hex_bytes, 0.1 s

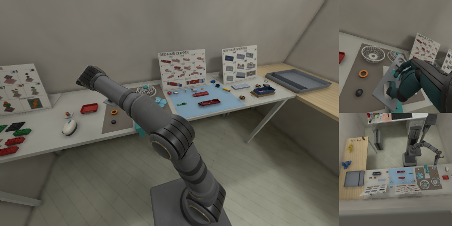R -273 347 460, -29 95 10, 32 0 95, 5, tips 15 26 91, 17 49 91, 6 37 53. Base. Head -16 44. Camera 549, 0 70 72, 100 0 0

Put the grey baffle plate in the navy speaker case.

7FF7FC7FD800800800FFF80080080080080080080080080080D741800800800
